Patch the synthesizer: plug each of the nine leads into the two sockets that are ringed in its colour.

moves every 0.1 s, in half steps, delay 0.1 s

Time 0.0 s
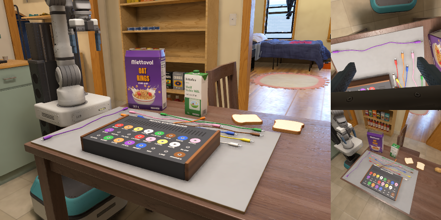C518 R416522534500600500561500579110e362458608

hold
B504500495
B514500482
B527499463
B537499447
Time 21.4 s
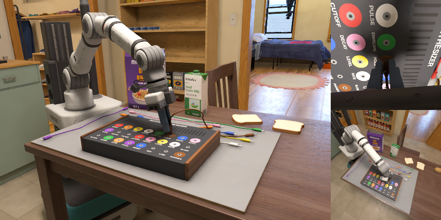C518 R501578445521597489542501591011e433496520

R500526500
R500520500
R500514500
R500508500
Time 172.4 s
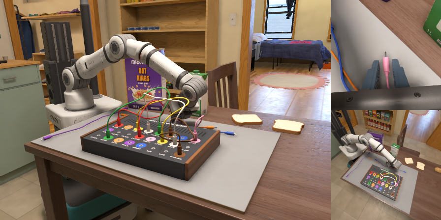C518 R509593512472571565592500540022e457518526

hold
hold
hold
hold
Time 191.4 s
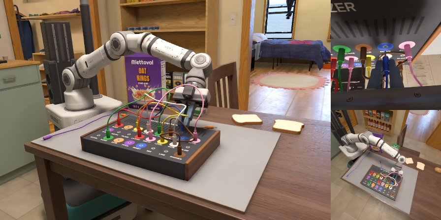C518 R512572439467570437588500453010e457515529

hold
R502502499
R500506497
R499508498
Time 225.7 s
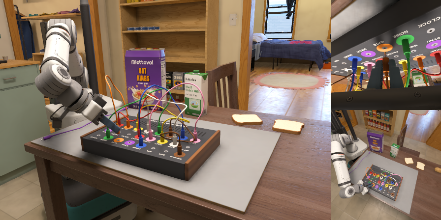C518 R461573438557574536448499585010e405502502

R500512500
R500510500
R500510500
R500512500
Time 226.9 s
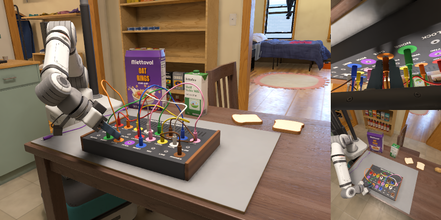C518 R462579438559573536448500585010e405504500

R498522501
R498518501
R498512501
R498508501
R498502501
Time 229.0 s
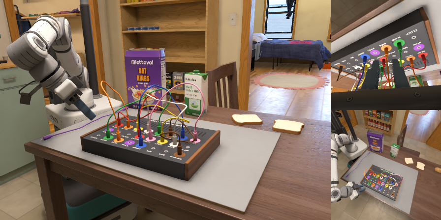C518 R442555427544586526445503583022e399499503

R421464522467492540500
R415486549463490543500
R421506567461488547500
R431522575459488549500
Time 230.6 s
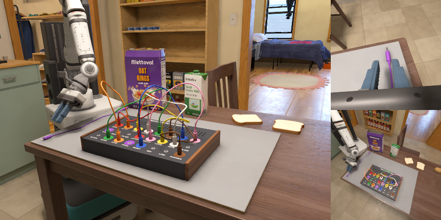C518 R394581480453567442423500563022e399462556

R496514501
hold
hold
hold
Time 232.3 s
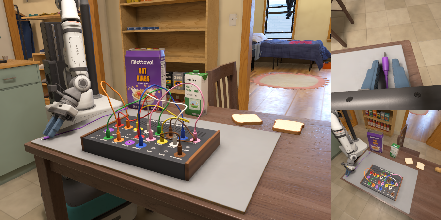C518 R388592472457567440418500558022e400467542

R499504498
hold
hold
R500498500500500500478
hold
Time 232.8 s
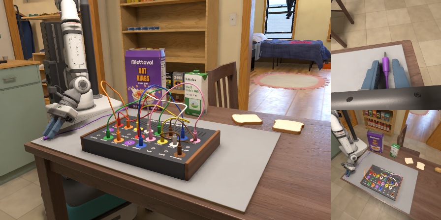C518 R388592471457567440419500558022e400468541

hold
hold
hold
hold
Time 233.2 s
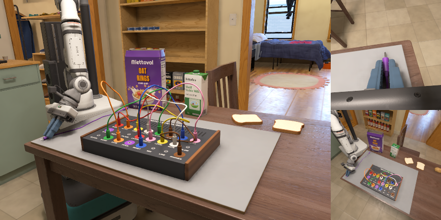C518 R388592471457567440419500558010e400468541

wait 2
R502490506
R507474512
R516452525505502494500
R530438533510506487500
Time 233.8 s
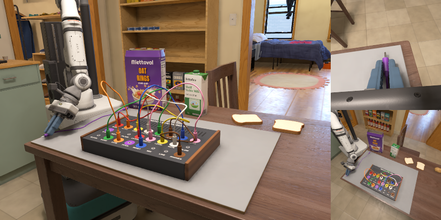C518 R390587474458569441419500559010e398464549

R540438527516508481500
R548448517518508477500
R552458506520508473500
R554464499521510472500
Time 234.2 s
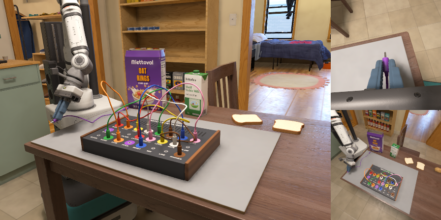C518 R398576479465580451423505563010e394460562

R554466495523512470500
R552466493526512468500
R552462489529512463500
R554458482531514459500
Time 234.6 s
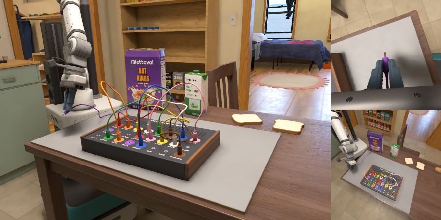C518 R411567478485595473431510572010e391459564

R554452479533516455500
R556450475537516452500
R560456470537518449500
R566472465539518448500
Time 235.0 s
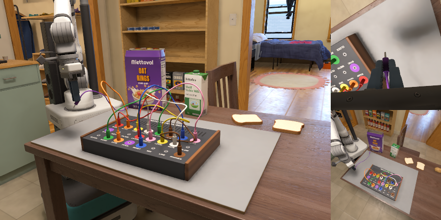C518 R421558473513599496442511581010e391461558

R568500461539518448500
R567528459538518451500
R568550461535516456500
R568562464529514463500
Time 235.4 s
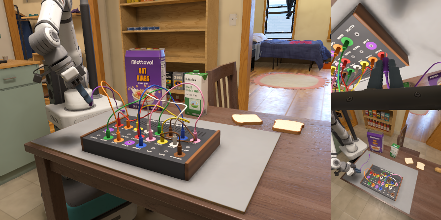C518 R438561464551583520458504590010e393471533

R558562474519510476500
R543552487510506487500
R528534497504504495500
R514520499
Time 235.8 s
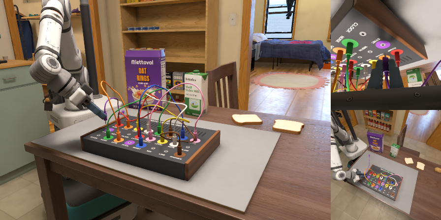C518 R448571460562574526462500592010e395478523

R506508501
hold
hold
hold
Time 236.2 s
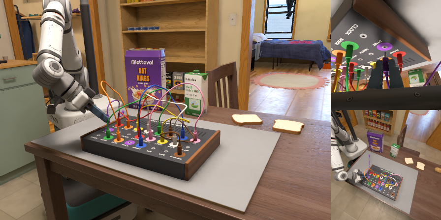C518 R449572460563574525463500593010e396479522

hold
hold
R500500500
R503502500
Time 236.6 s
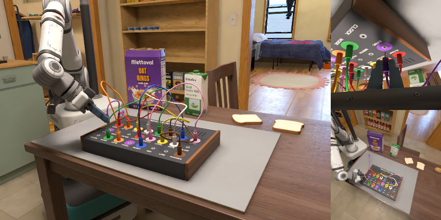C518 R449572460562574525463500593010e396479521

R506504501
R504508502
R501510502
R500510500
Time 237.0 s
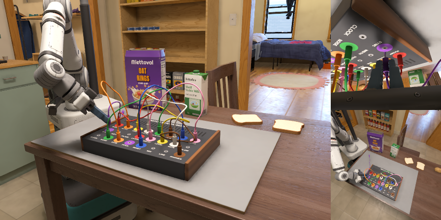C518 R450574460562574525463500593010e397480521

R499510498
R497510500
R498510501
R500512500
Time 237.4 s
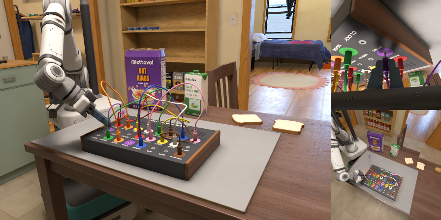C518 R449576460563574525463500593010e397481520

R501512502
R501514502
R501514502
R501516502
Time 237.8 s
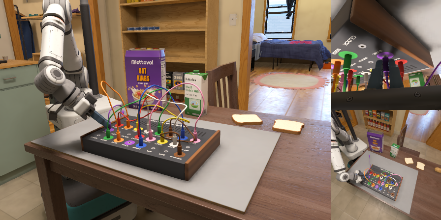C518 R449578460563574525463501593010e397481519

R501520502
R501520502
R501522502
R501524502
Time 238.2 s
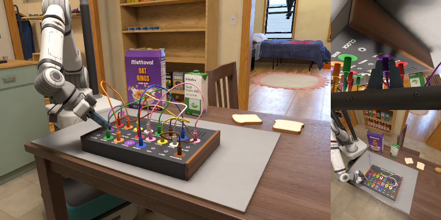C518 R449579460564573525463501593010e397482518

R501520502
R501516502
R501510502
R501506502
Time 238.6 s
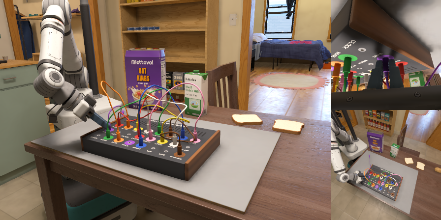C518 R449579460564573525463501593010e397482518

R501500502
R501498502
hold
hold
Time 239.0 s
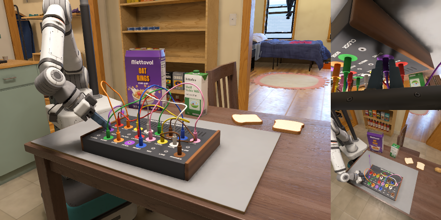C518 R449579460562574525463500593010e397482519

R501498502502500499512
R501500502
R501502502
R499502498
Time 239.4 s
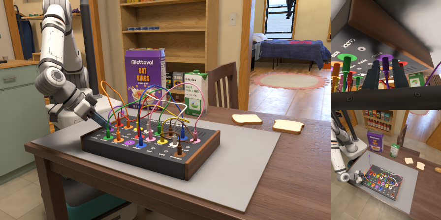C518 R450579460563574525463500593022e397482519

R492490496
R481474494498500501500
R464454489500502503500
R448438481501504504500
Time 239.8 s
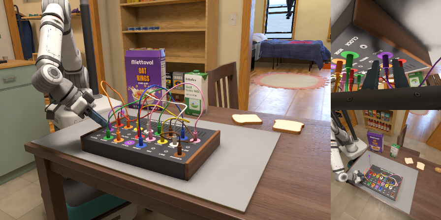C518 R446574459562574525463500593022e395480520

R434422475508512511500
R429416476514518519500
R436424491515522524500
R447442513515524526500
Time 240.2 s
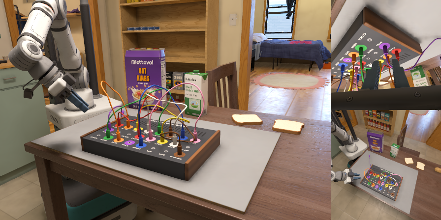C518 R431557455555580524476488596022e390475526

R463462548518528531500
R475478576524532535500
R489494591526536541500
R497506592527540542500
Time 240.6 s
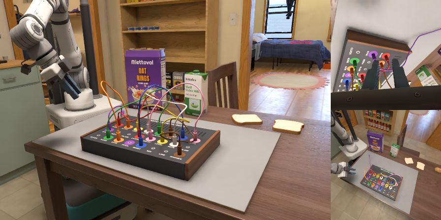C518 R425552466542587525500473596022e389469536

R507514590528540544500
R512520586528540544500
R520526580528540544500
R525530576528542544500
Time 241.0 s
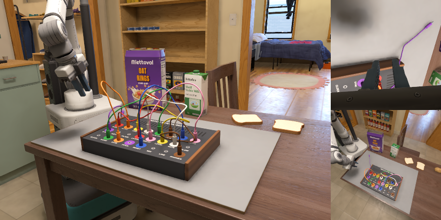C518 R427556487518592535544461581022e394464548

R529532576530542543500
R531532574530542543500
R534534575528542544500
R538534577527540542500
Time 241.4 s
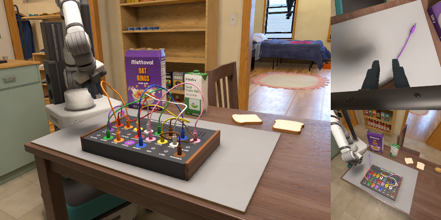C518 R433562502503588548574466557022e398465547

R543534583527540542500
R545534586527540542500
R547538592526538538500
R546542591523534533500
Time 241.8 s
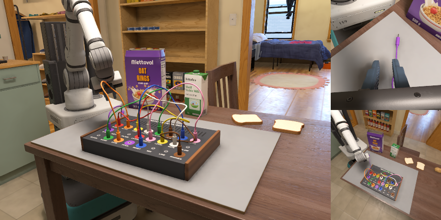C518 R443571522493574567596488523022e409469543

R534550572516526525500
R519556546509516516500
R508546524505510506500
R501530512502504503500
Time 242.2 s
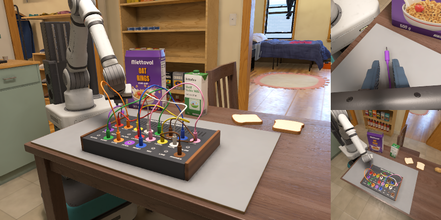C518 R448582534493567574600500510022e416473539

R500514503
R500504500
hold
hold
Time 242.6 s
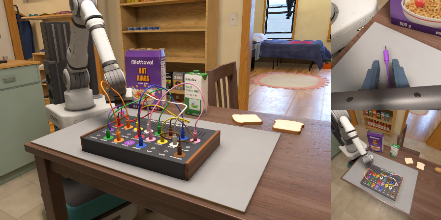C518 R448584534493567574600501509022e417474539

R500508507
R499516518
R498522527500498497500
R496526528
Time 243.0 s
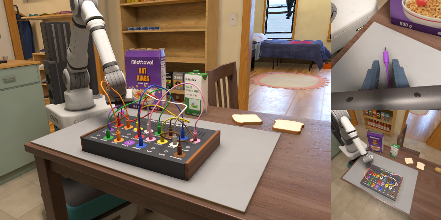C518 R448587538493567574600500510022e418474539

R498526527
R498524524
R498520517
R499516508
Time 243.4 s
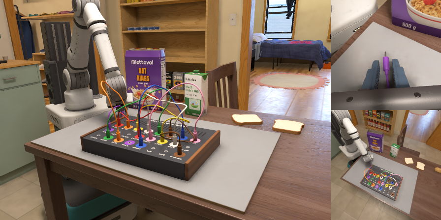C518 R448592543493567574599499510022e420475538

R499508506
R500502503
hold
R499500498500500500478
hold
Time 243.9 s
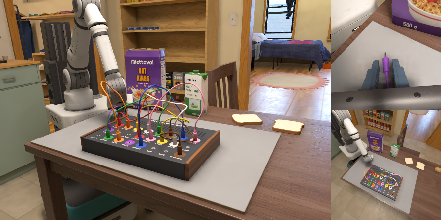C518 R448593543493567574599499510022e420476538

R500500500
hold
hold
hold
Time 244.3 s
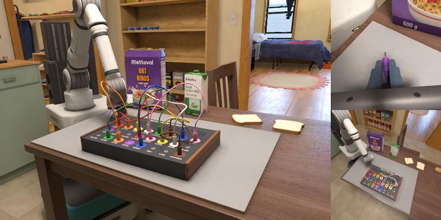C518 R448593543493567574599499510010e420476538

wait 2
R499488496
R499472488
R494454472499498496500
R488440451500496490500
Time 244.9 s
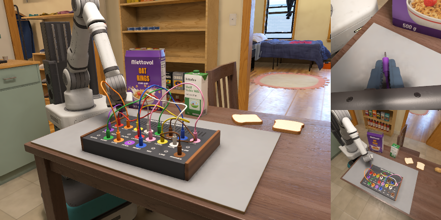C518 R447588540493567574599498511010e417473540

R477434427500492483500
R469436408498490477500
R462438401496486468500
R462438401494482462500
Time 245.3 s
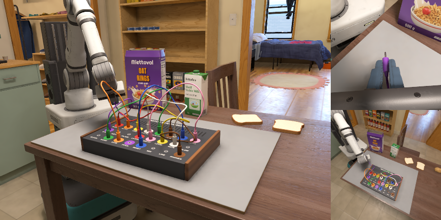C518 R441573522500569572596481518010e408471539

R464440402492478456500
R465444404489476453500
R466450403487474452500
R468454404484472452500
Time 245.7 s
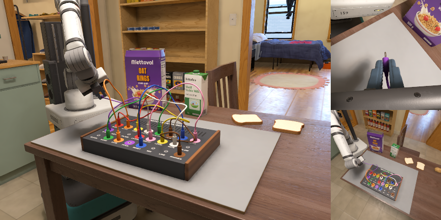C518 R433561500512572568580452536010e400471535

R469458403481472449500
R468460404479470448500
R471466404477468450500
R473470405474468452500
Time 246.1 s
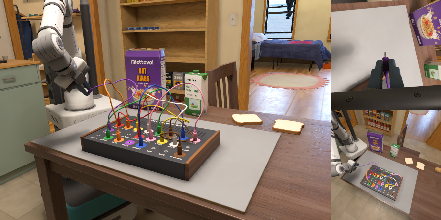C518 R427552479526574562547434559010e395475527

R479476403472468453500
R489478403469468453500
R505484401468468454500
R519488403466468455500
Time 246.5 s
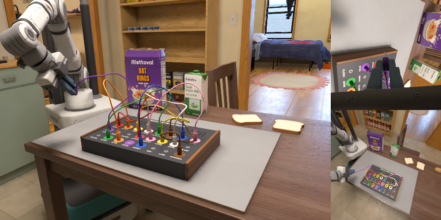C518 R424547458538575553507440580010e391483516

R537492407464468459500
R554496412464468462500
R570502417465470464500
R578508421466472468500
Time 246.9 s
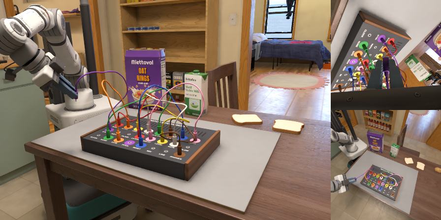C518 R433546441547576545475462589010e393492507

R584518429467474473500
R588528441472478476500
R583544467478482481500
R576558495482488486500
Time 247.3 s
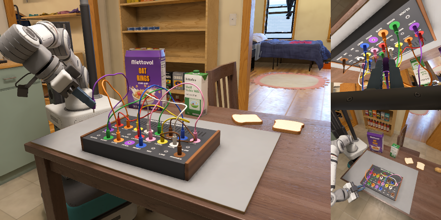C518 R450551427554575539453489588010e400510496

R573572517486492491500
R570580527491494494500
R559572525
R544552519
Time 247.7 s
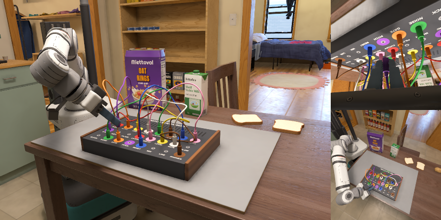C518 R467568431556574536447499585010e408510498

R527530512
R513516508
R504506502
hold
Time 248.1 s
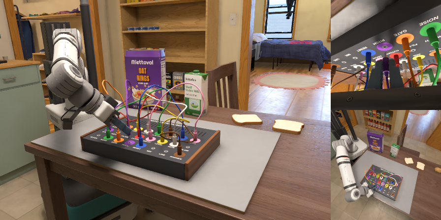C518 R471572433556574536447500585010e410511498

hold
hold
hold
hold
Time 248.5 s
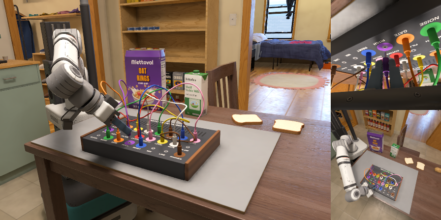C518 R471573432556574536447500585010e410511498

hold
hold
hold
hold
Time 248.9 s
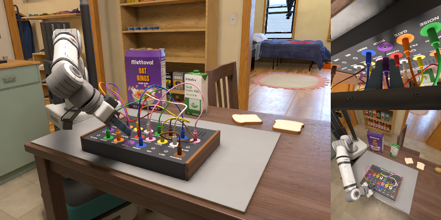C518 R471573432556574536447499585010e410511498

hold
hold
hold
R498502501
R501504502
